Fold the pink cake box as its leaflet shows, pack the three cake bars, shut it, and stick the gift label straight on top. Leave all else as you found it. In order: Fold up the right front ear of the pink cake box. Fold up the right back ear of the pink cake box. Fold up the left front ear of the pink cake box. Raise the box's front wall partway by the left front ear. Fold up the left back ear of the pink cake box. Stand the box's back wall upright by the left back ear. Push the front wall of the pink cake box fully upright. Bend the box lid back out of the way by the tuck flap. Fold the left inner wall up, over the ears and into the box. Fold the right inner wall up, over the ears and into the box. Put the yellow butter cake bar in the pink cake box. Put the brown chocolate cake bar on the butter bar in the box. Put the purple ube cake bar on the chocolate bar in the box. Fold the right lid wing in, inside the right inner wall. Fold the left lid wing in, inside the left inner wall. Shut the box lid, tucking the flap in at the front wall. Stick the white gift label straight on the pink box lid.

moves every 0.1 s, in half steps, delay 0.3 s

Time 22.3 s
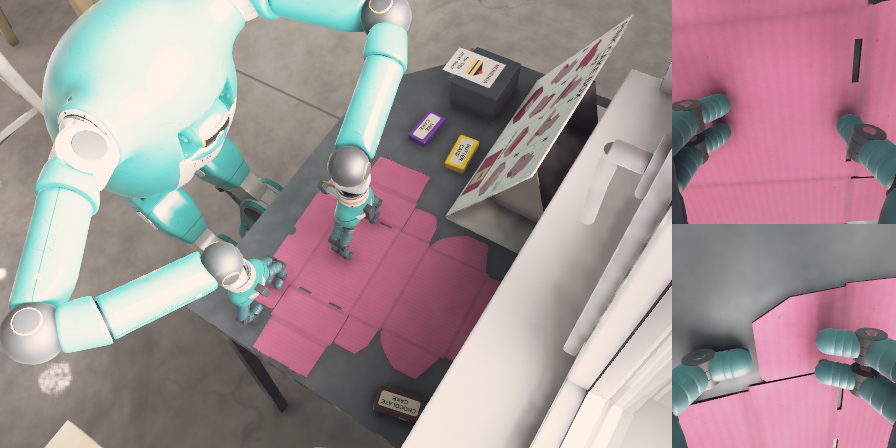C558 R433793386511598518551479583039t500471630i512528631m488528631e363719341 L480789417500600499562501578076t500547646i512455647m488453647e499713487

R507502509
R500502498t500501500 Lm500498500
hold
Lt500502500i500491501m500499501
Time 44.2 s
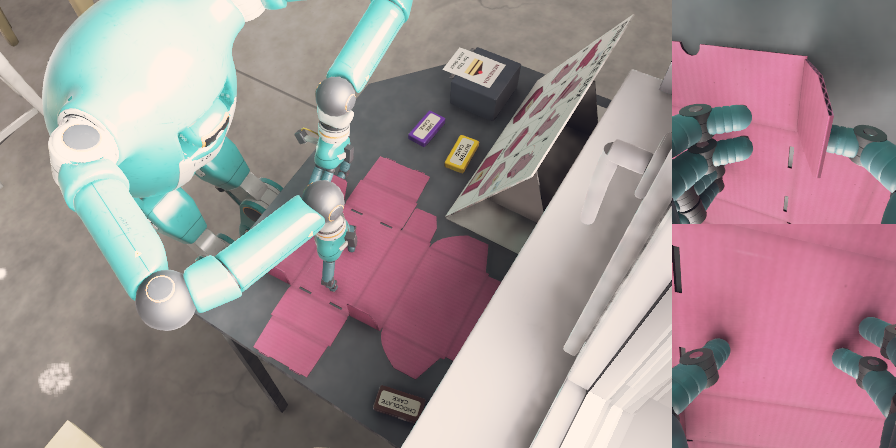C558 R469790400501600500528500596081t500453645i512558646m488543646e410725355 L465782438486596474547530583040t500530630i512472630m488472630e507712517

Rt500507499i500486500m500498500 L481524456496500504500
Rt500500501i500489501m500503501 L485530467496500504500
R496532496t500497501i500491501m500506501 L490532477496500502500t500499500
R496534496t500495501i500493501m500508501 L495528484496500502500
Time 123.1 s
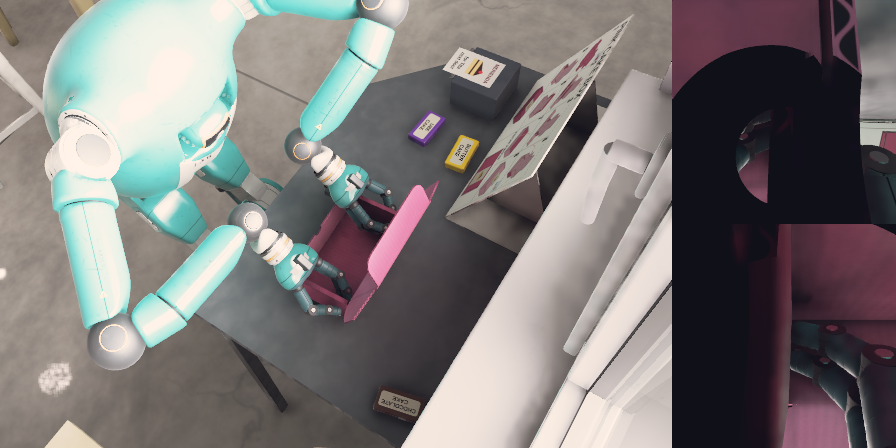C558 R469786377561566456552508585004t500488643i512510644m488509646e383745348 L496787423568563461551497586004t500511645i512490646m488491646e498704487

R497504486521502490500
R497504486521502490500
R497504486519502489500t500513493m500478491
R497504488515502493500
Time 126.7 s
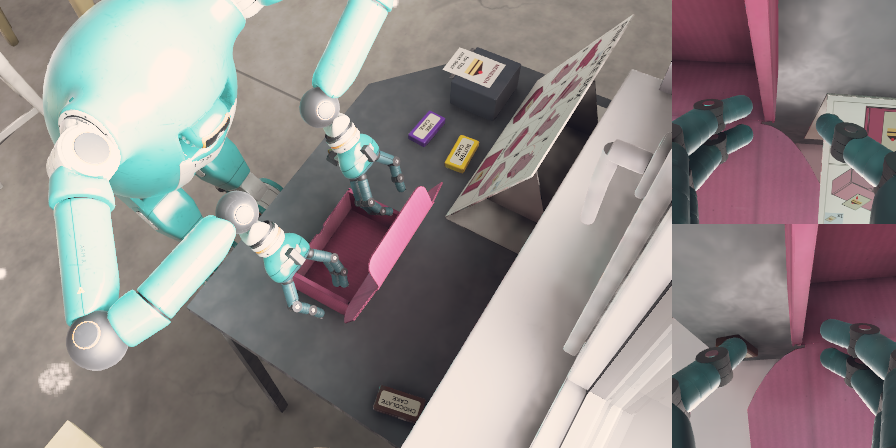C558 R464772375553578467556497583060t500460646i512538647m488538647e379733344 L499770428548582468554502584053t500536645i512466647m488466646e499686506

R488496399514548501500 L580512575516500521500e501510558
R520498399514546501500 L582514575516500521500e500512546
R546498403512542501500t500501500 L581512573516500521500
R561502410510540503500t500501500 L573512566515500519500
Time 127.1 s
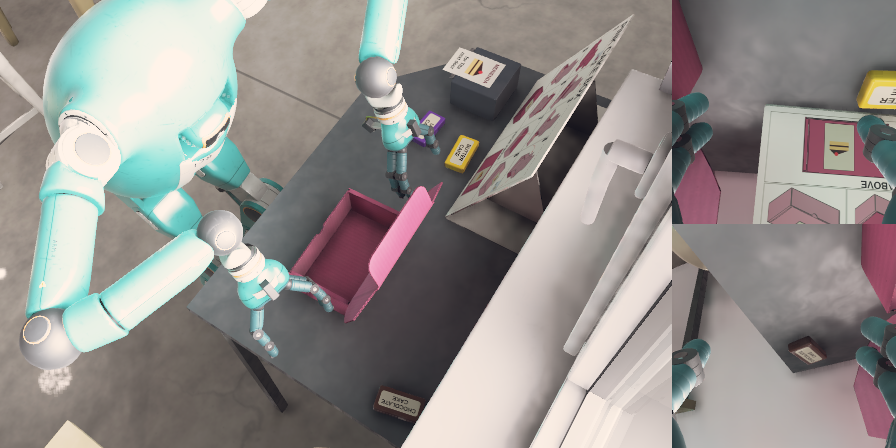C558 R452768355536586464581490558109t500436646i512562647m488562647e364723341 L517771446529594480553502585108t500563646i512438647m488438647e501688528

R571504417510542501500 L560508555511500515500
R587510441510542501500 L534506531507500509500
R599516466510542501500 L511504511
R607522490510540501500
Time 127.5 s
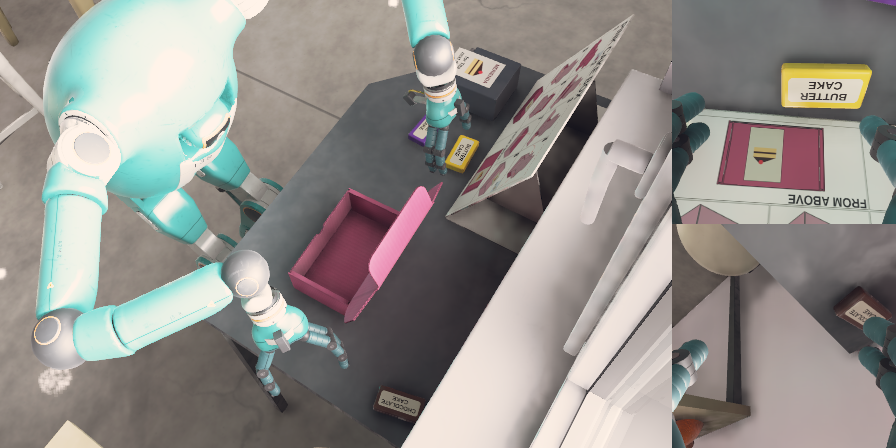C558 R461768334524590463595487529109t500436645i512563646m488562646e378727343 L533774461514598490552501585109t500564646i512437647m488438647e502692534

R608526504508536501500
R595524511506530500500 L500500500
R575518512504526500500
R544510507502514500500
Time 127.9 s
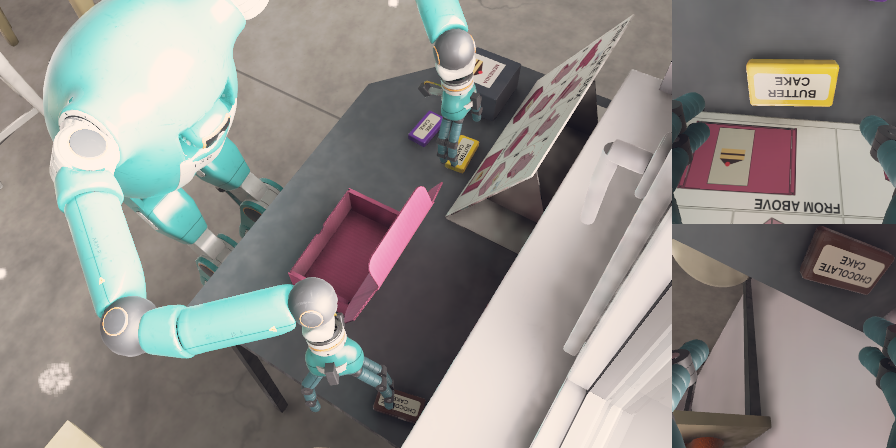C558 R482772327511593466599487497109t500437645i512563646m488562646e405730353 L535774464512599493552500585109t500564646i512437647m488438647e502693534

hold
R502500500498500498500
hold
hold
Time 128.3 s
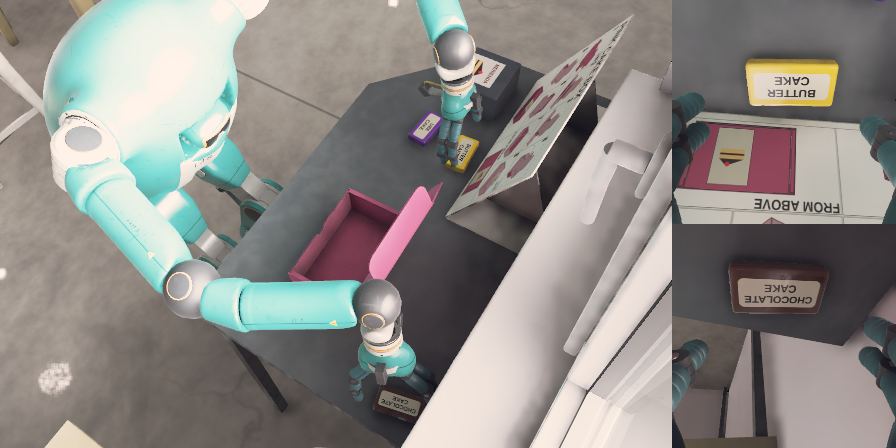C558 R494776329505595468598488482109t500437645i512563646m488562646e418729363 L536774464512599493552500585109t500564646i512437647m488438647e502693534

hold
hold
hold
R500498502
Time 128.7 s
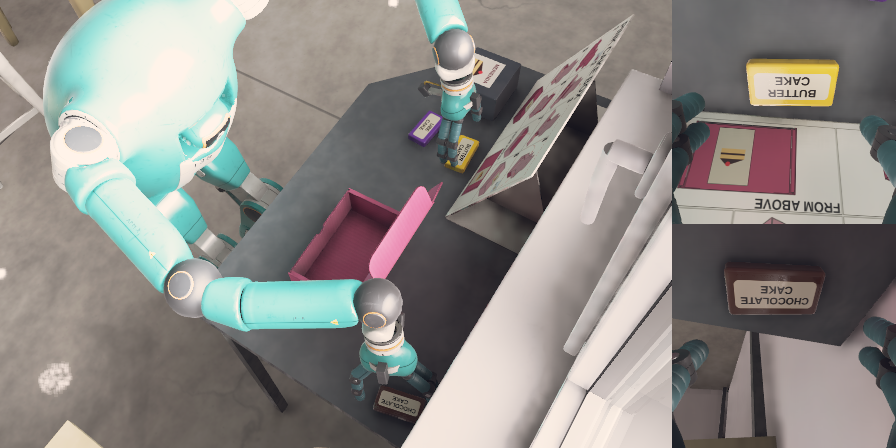C558 R494776329506594467597487482109t500437645i512563646m488562646e418729362 L535774464512599493552500585109t500564646i512437647m488438647e502693534

hold
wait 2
R502518506502510502500t500505500i500495500m500494500 L502518506500498500500t500494500i500504500m500505500
R503538512502518504500 L501538510500496500500
R503548514502518506500i500495500m500494500 L501550512500496500500i500504500m500505500e504512496
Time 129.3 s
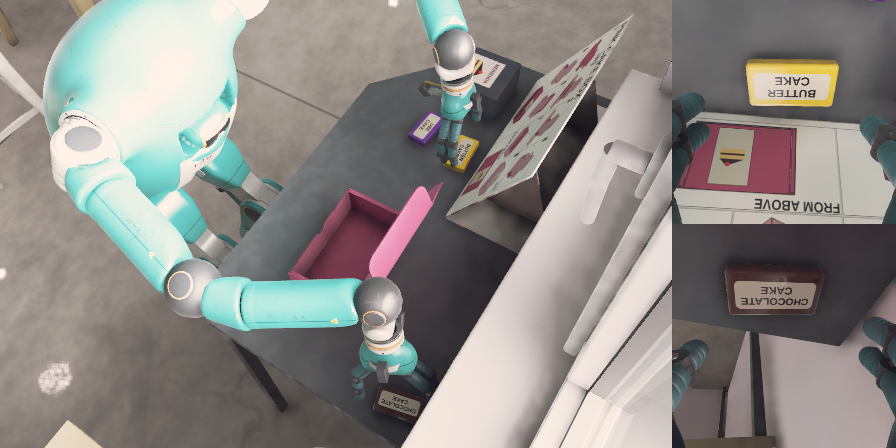C558 R494775329506594467597487482109t500437645i512563646m488562646e418729362 L535774464512599493552500585109t500564646i512437647m488438647e502693534

R501548510501516508500t500502500i500496500 L501548508500496500500i500504500m500503500
R502544504502510506500t500502500 L500542502t500499500
R502538502502504504500t500499500m500498500 L500536500t500502500i500501500m500502500
R500522500t500503501i500496501m500496501 L500520500t500497500i500503500m500505500
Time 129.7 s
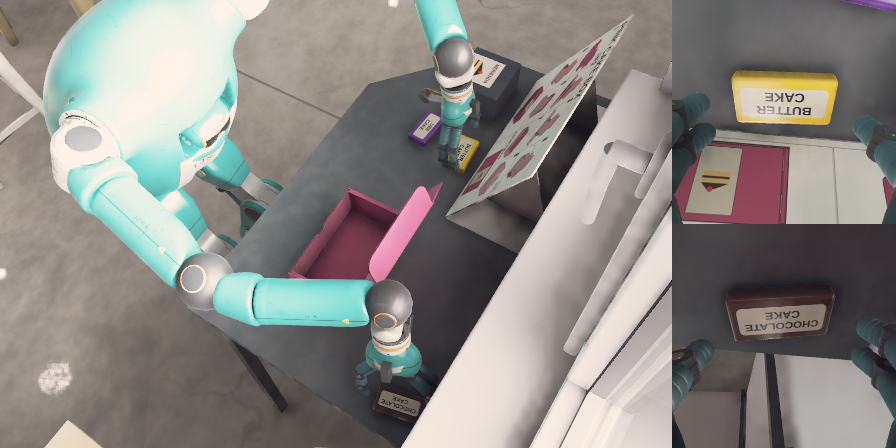C558 R494784332498595468595492469098t500441645i512557646m488556646e423731368 L536783466512599493550500587099t500558646i512442647m488443646e503695533

R500508500t500501500i500500501m500500501 Lt500499500i500501500m500501500
Ri500501500m500501500 L500500500t500495500i500504500m500503500
L500500500t500500499i500500499m500498500
Rt500503500i500497500m500497500 Lt500497500i500503500m500505500
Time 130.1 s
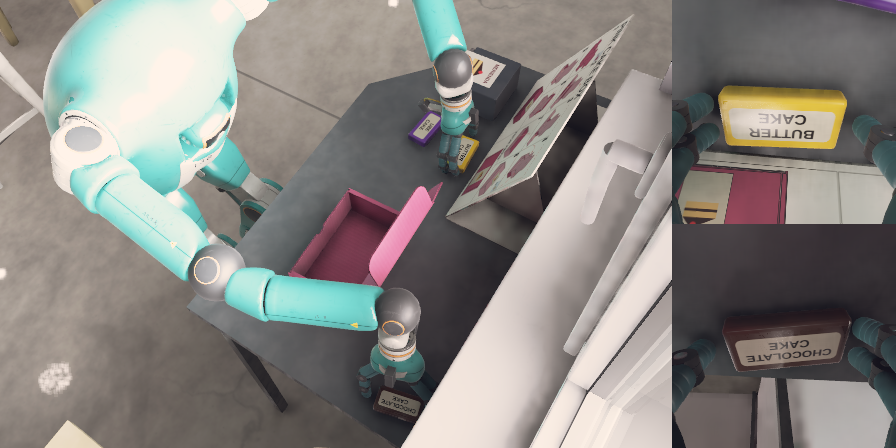C558 R495789332496595469594494468094t500443646i512554647m488554647e425733371 L536788466512599493549500587095t500557646i512444647m488446646e504698532

Rt500505500i500496500m500495500 Lt500497500i500505500m500505500
Ri500495500m500495500 Lt500496500
Rt500503500i500496500m500495500 Lt500496500i500505500m500505500
Rt500502500i500496500m500495500 Li500505500m500505500
Rt500502500i500495500m500495500 Lt500497500i500505500m500505500
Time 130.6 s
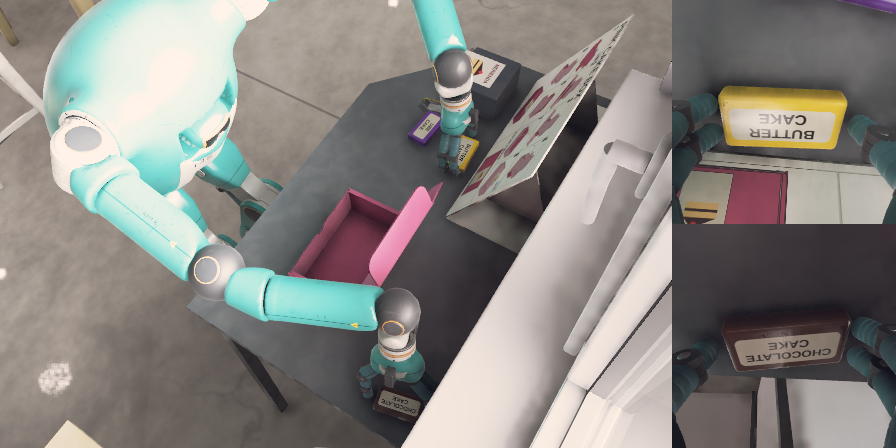C558 R495789332496595469594494468091t500446646i512554647m488553647e425733371 L536788466512599493549500587089t500554645i512447647m488449646e504698532

Rt500503500m500495500 Lt500502500i500505500m500500501
Rt500499500i500495500m500495500 Lt500497500i500501500m500502500
Rt500502500i500499500m500498500 Lt500495500i500502500m500503500
Rt500505500i500498500m500498500 Lm500504500
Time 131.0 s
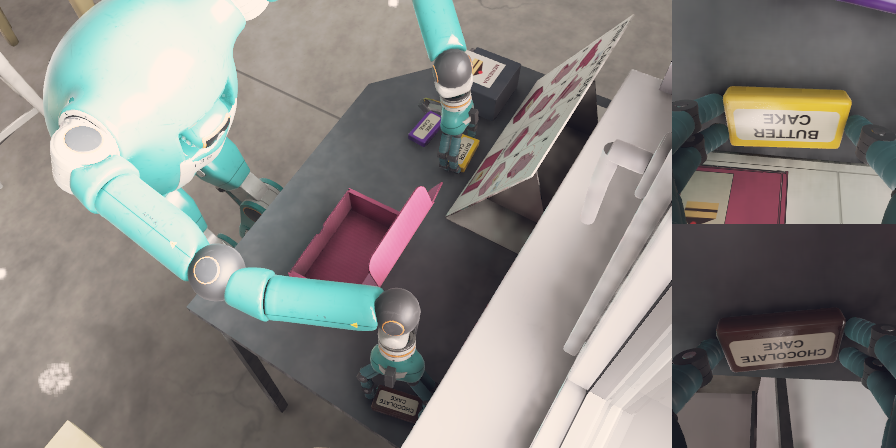C558 R495789332496595469594494468082t500448645i512548647m488547647e425733371 L536788466512599493549500587082t500552645i512453647m488453647e504698532

Lt500494501i500504500m500505500
Rt500507500i500496500m500496500
hold
Lt500495500
hold
R500496500 L500496500
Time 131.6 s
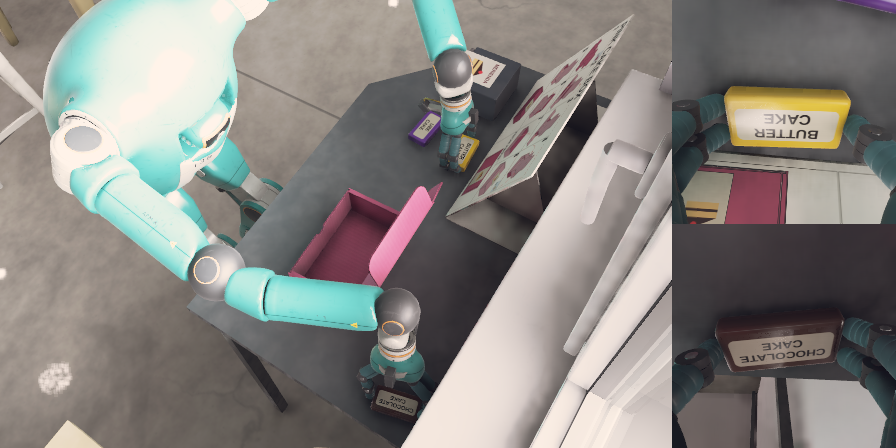C558 R495789332496595469594494468081t500449645i512548647m488546647e425733371 L536788466512599493549500587080t500550646i512453647m488454647e504698532

R500474500 L500474500
R500448500500498498500 L500446500
R496426502498498496500e482468475 L498424498
R490416501496496494500 L492414493
R470420502498486494500i500494500m500501500 L474424472e489462493
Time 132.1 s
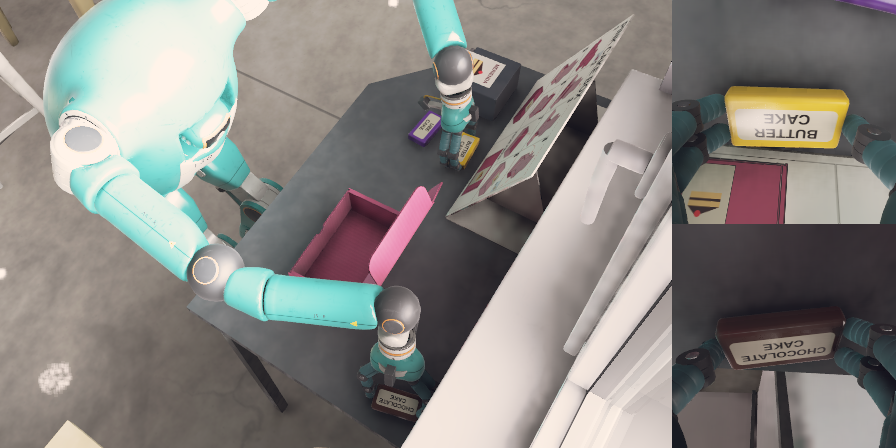C558 R495784332496595469595493468079t500450645i512548647m488544647e425731370 L536782466512599493549500587079t500550646i512453647m488454647e503696534

R444434504498478498500 L456444450e492466469
R420454502498470502500 L441468433502502500500e498476452
R405472505500466504500 L434488427e501486442
R399482506500464506500 L430500424e499488436
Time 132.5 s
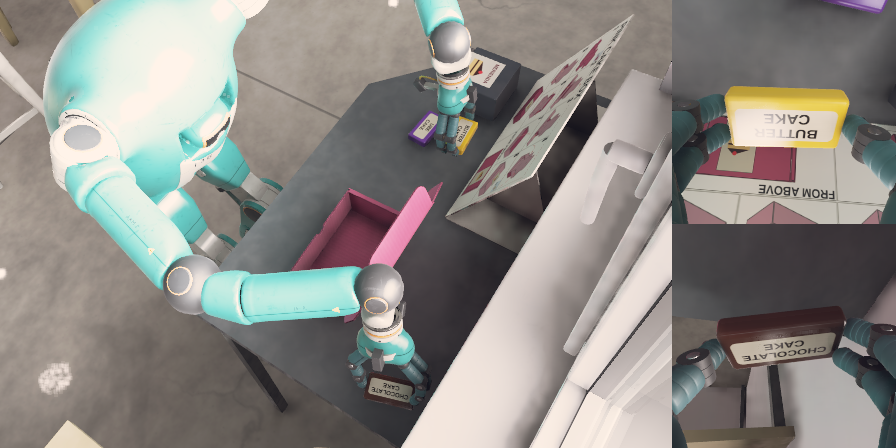C558 R489767333503594467597489477079t500450645i512548647m488543647e414726359 L531767460512599493549500587079t500550646i512454647m488454647e501688532

R401486508500462506500 L430500422500502500500e497490432
R406486523502460506500 L430498422e493490429
R413488539501460508500 L430500424e490492427
R429494563499460508500 L430500424e486494425
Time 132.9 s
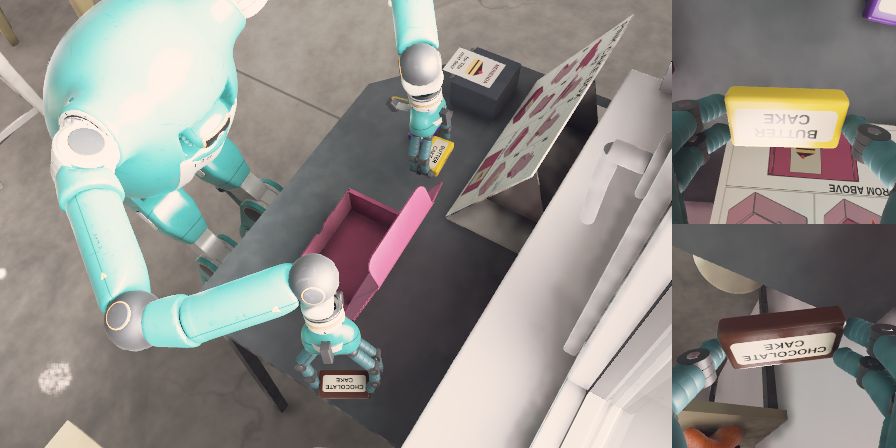C558 R469762334509594467600491503079t500450645i512548647m488544647e391726346 L516765444512599493551499586079t500550646i512454647m488454647e500685519

R448498580499460508500 L432498422498502502500e482494424
R457504589499460508500 L432498422
R461510587502460506500e476488496 L432498424500502500500
R461520561502466506500e468476496 L432498424
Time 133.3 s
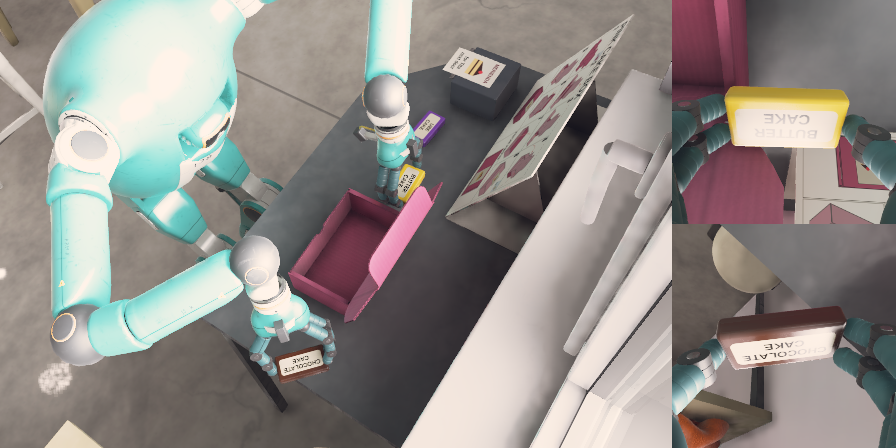C558 R453760347514594470595496532079t500450645i512548647m488544647e376724342 L501765428512599493551500586079t500550646i512454647m488454647e497684503

R463528531502474504500e464482497 L432498424
R479522512502484502500e474494498 L437500431
R494510504 L447500440498502500500
L469500463
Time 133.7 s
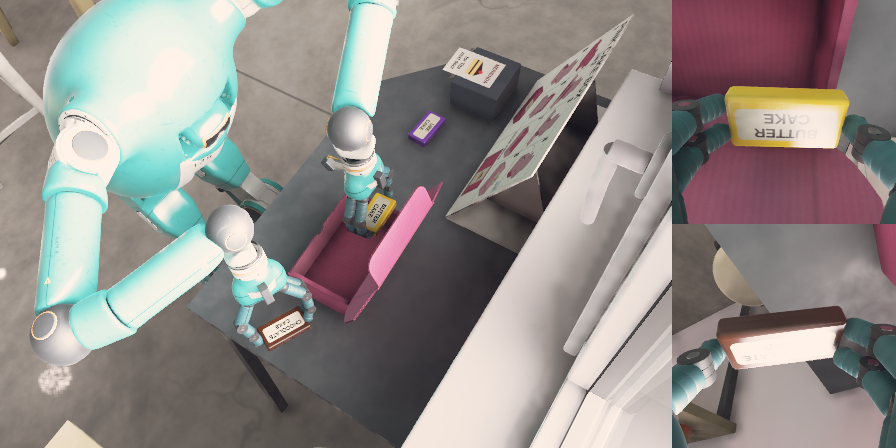C558 R445764360518595473584500555079t500450645i512548647m488544647e370721342 L486765411512599493552499585079t500550646i512454647m488454647e490684486

hold
hold
hold
R500500500
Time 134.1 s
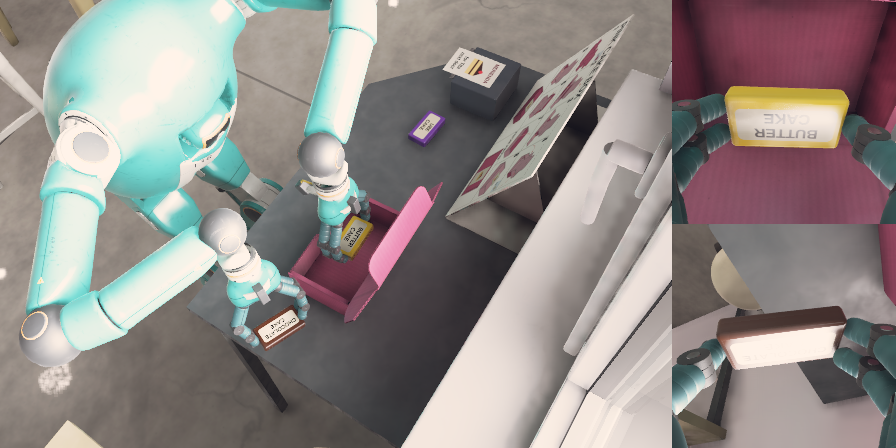C558 R444765360518595475582500557079t500450645i512548647m488544647e368721341 L478765403512599493553500585079t500550646i512454647m488454647e486686478

hold
L500510500
L500530500
L500552502e503522488
L500564502e503528486
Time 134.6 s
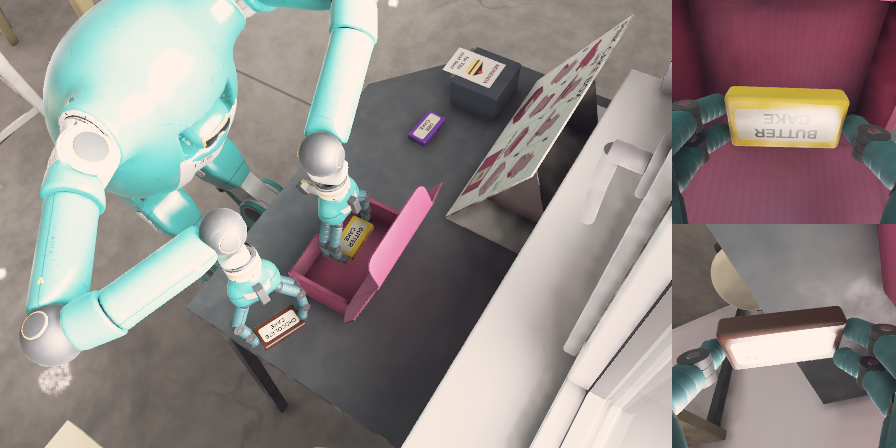C558 R445765360518595475582499557079t500450645i512548647m488544647e368721341 L478766403512599492553500585079t500550646i512454647m488454647e486686478

L500566500500502500500e503534484
L500564502e505534488
L502552502e503526490
L500540500e501522490
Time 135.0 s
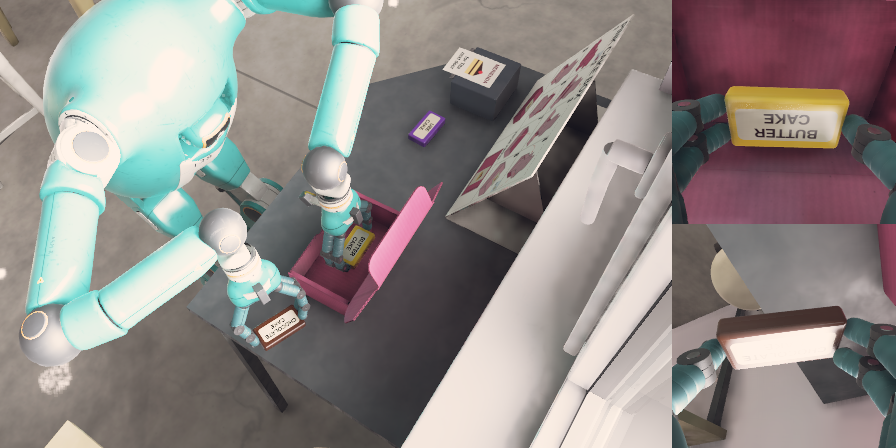C558 R444765360518595475582500557079t500450645i512548647m488544647e368721341 L478778403512599493553500585079t500550646i512454647m488454647e487692475

L500524500e500514494
L500510500
hold
hold
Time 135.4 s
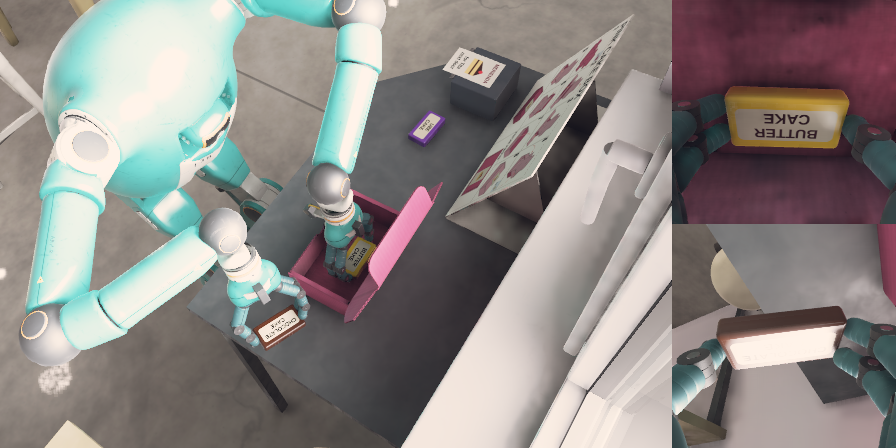C558 R445765360518595475582500557079t500450645i512548647m488544647e368721341 L478787404512599493553500585079t500550646i512454647m488454647e487697473

L500502500t500498500i500502500m500502500
Lt500500499i500500501m500500501
L502500500t500502500i500498500m500498500
L502494500t500503500i500497500m500497500
L500474500t500504501i500496500m500496500
L500450500t500507500i500492500m500491500
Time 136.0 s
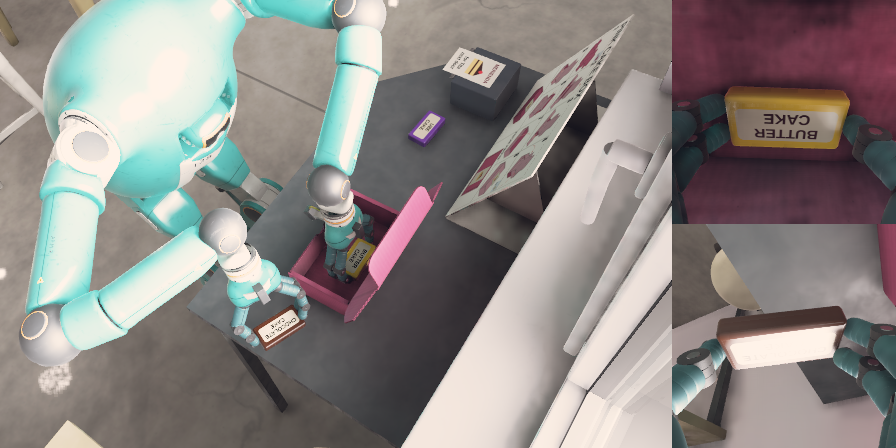C558 R445765360518595475582499557079t500450645i512548647m488544647e368721341 L478787404512599492553500585081t500551645i512453647m488453647e487697473

L500424500t500511500i500486500m500486500e495456516
R504500504 L498408502t500510500e493450517
R520500526500494500500 L497404510e494448524
R540502553500486500500 L500414524502502500500e501454534
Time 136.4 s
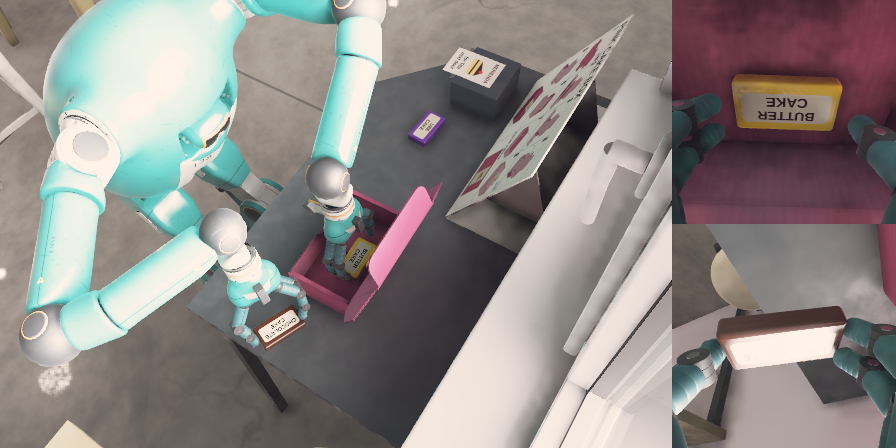C558 R445765360518595475582500557079t500450645i512548647m488544647e368721341 L479778404512599492553500585097t500559646i512444647m488444647e487692476

R555502572502480498500 L518450554t500499500e518466556
R562502583502476498500 L534490579500504500500t500499500e532480577
R566500585502474498500 L545514592e537492585
R565500587502476496500 L547516592500504500500e535498589
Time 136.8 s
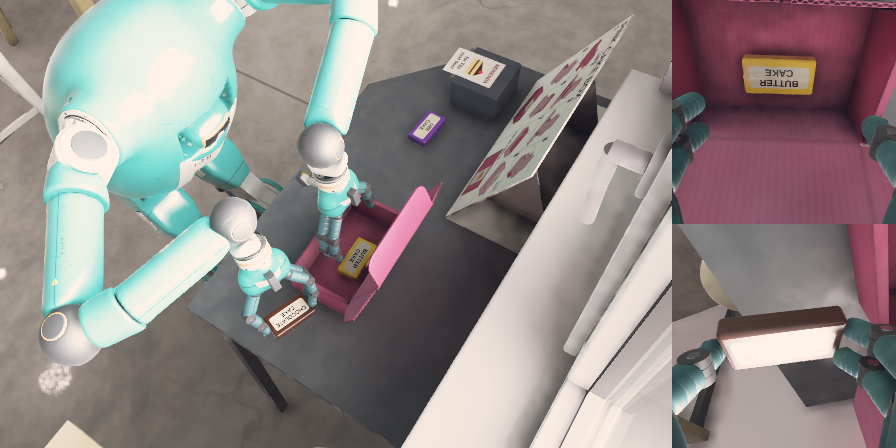C558 R452765370521595477577499564079t500450645i512548647m488544647e379724343 L480761409512599493554500584110t500565646i512437647m488437647e488682484

R566500585502476496500 L549518590e531502589
R564502585502476498500 L547518590500502502500e525506590
R558500577502478498500 L547518592500504502500e519506592
R547502564502482498500 L547518592502504500500
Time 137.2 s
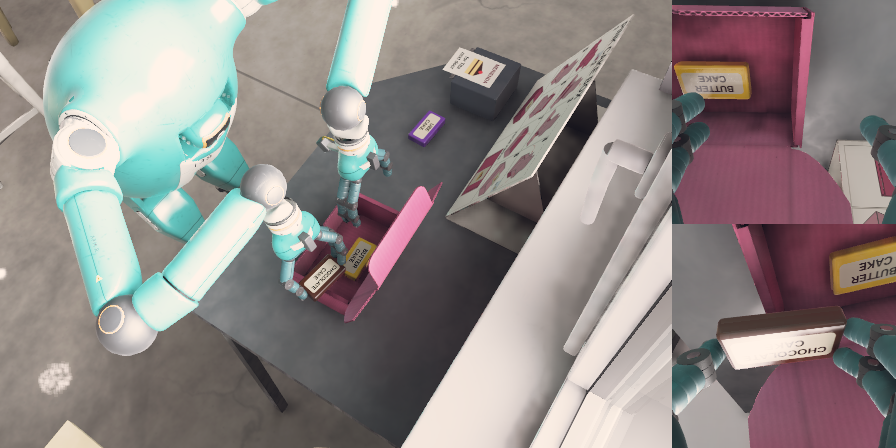C558 R466766388526595483564496577079t500450645i512548647m488544647e398729349 L490764429512599492556500583110t500564646i512437647m488437647e496681503

R527500538502490496500 L547516590
R509500513502496498500 L547518590502502500500
L547516590500504500500
R500500498 L549518590500504500500e491514588
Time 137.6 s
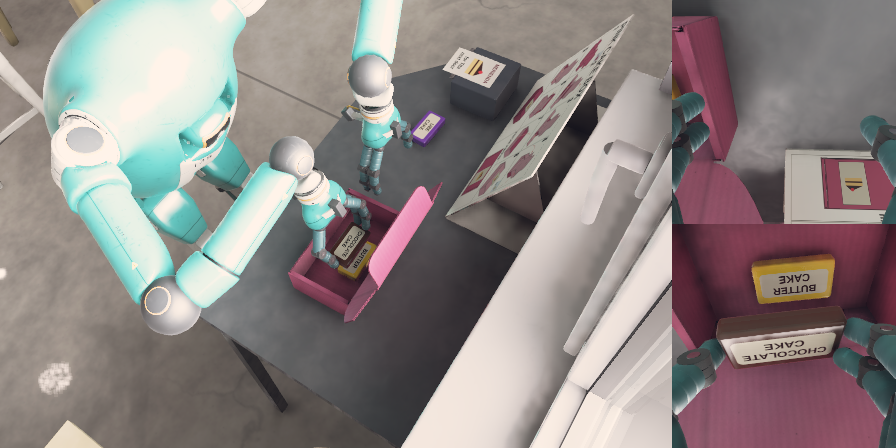C558 R477766402529595488554495584079t500450645i512548647m488544647e410730357 L500768448511599492558500581110t500564646i512437647m488437647e499683523

L547518590500504500500
L545516588
L544516582500502500500
L539514571
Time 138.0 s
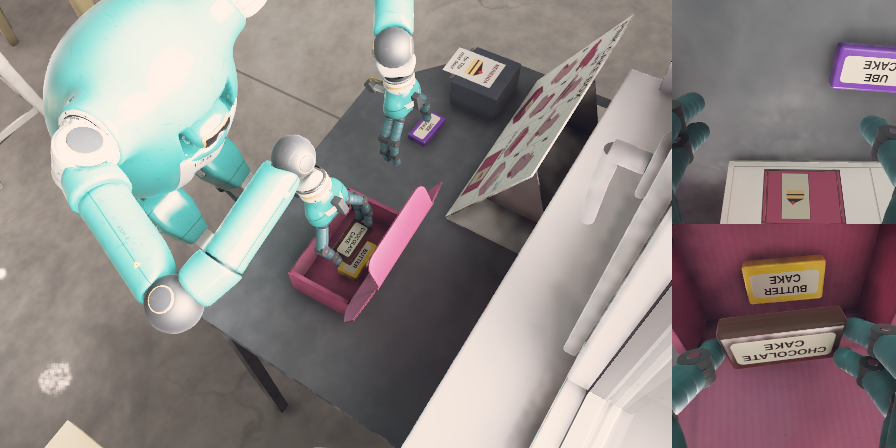C558 R477766402529595488553494585079t500450645i512548647m488544647e410730357 L511771468511599491560500580110t500564646i512437647m488437647e498687543

L523508542502502498500
L509504515
hold
hold
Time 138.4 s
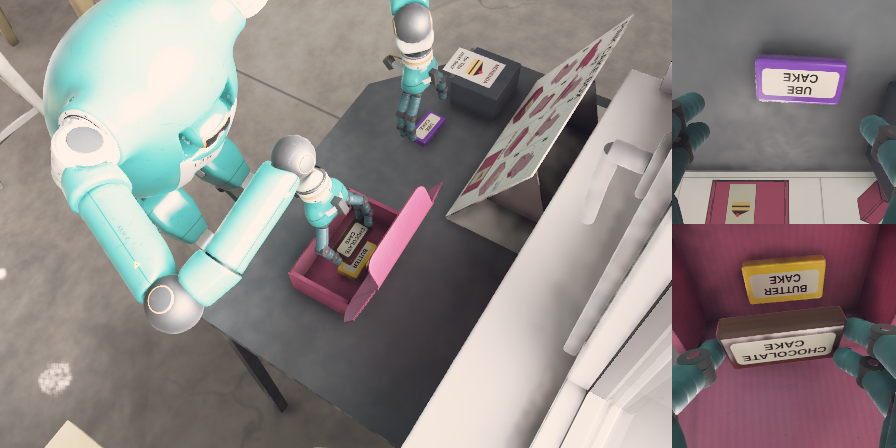C558 R477766402529595488553494584079t500450645i512548647m488544647e410730356 L518774482511599491562500579110t500564646i512437647m488437647e495691556

R500524500 L500518506t500496500i500503500m500503500
R500550500 L499536510t500495500i500504500m500504500
R500568500 L499546510i500504500e504508498
R500568500 L499546508t500497500i500504500m500504500e507508492
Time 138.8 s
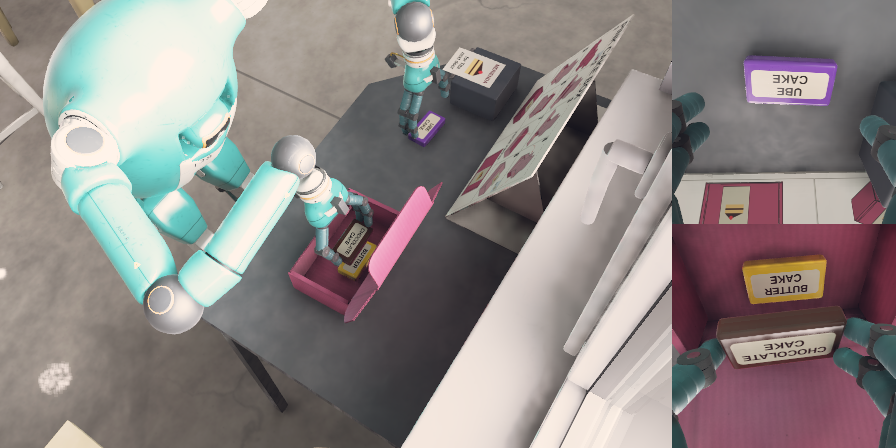C558 R477768402529595488553494584079t500450645i512548647m488544647e410731356 L518776483511599492562499579109t500563646i512438647m488438647e495692556

R500558500 L500542504i500504500e509512491
R500540500 L498538502t500498500m500503500e509512489
R500520500 L500522500t500500501i500501500m500501500e504506494
Lt500497500i500503500m500503500e500498498
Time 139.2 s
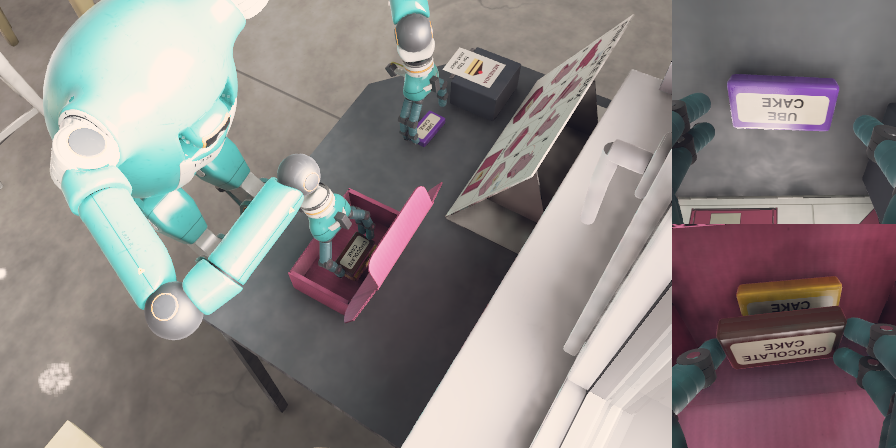C558 R477781402529595488553494584079t500450645i512548647m488544647e408738357 L518785485511599492562499579099t500559646i512443647m488443647e496694554

Lt500501500i500501500m500501500
Lt500496500i500504500m500503500
Rt500503500i500495500m500499500 Lt500497500m500503500
R500504498t500501500i500498500 Lt500496500i500505500m500504500
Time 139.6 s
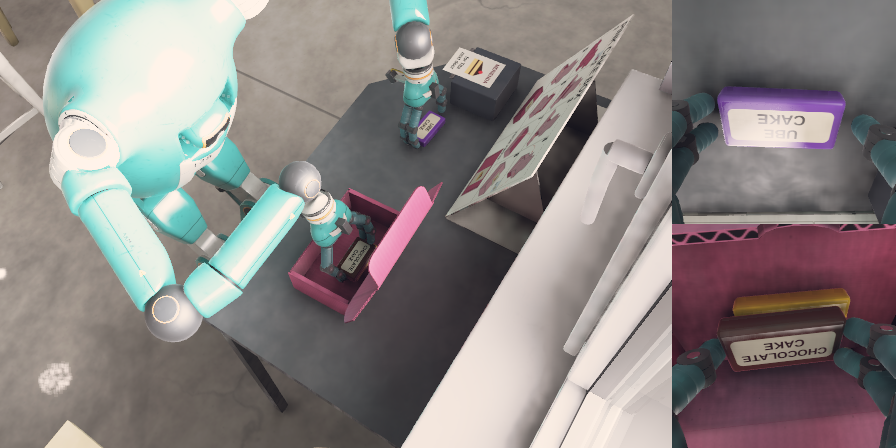C558 R477784402530595488553494584079t500450645i512549647m488544646e407740357 L518788485511599492562499579095t500557646i512445647m488445647e497694553

Rt500499500i500501500m500501500 Lt500497500i500505500m500504500
Rt500498500i500502500m500503500 Lt500497500i500505500m500504500
R500496500t500497500i500504500m500504500 Li500505500m500504500
R498476500t500495500i500504500m500505500 Lt500497500i500505500m500504500
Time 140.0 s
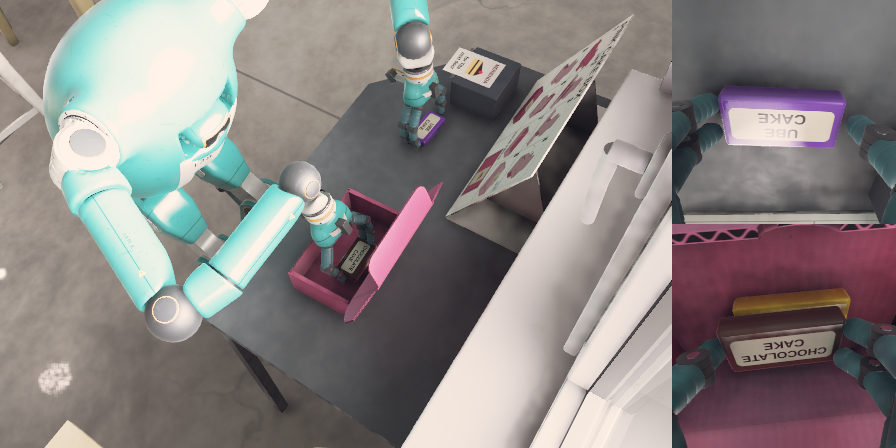C558 R477784402530595489553493585080t500449645i512549647m488544646e407740357 L518788485511599492562499579088t500553646i512449647m488448647e497694553

R498454500t500493500i500507500m500514501 Lt500501500i500499500m500505500
R496430496t500495500i500505500m500510501 Li500499500
R493418489i500503500 Lt500498500i500501500m500501500
R471440464506494502500 Lt500493500i500505500m500501500
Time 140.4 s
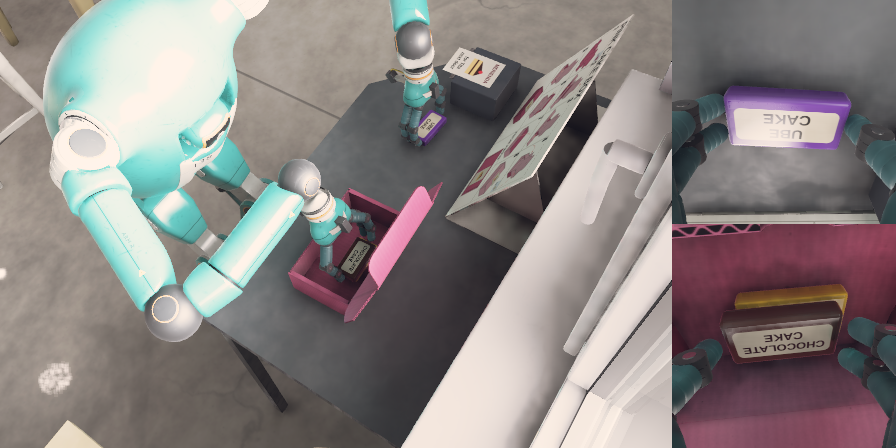C558 R477779402529595488553494584091t500444645i512554647m488550646e408737356 L518788485511599492562499579083t500552646i512452647m488452647e497694553

R449476438510486505500
R438500421511484507500 L498500498m500504500
R436508421511484507500 Li500505500
R438512421512484505500
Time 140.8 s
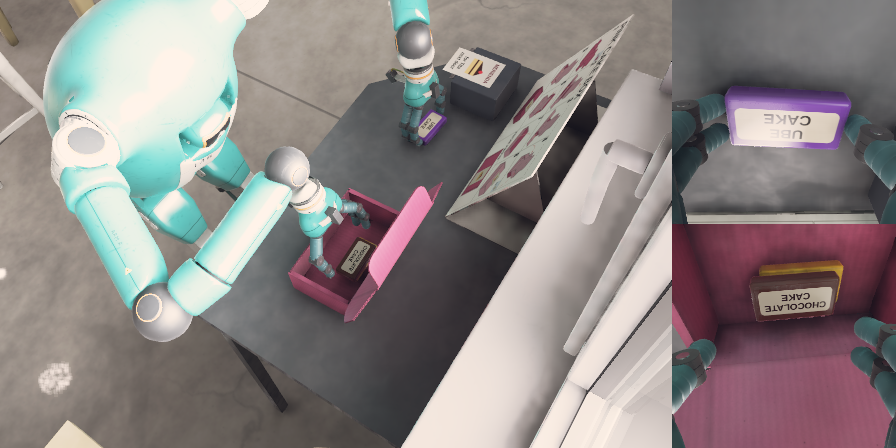C558 R471767394528596493549492587098t500442645i512557647m488557647e400731351 L518788485511599492562499579081t500551646i512453647m488453647e497694553

R438514421510482505500e392478471
R438514421510482507500
R438512421511484507500
R445510430512486505500
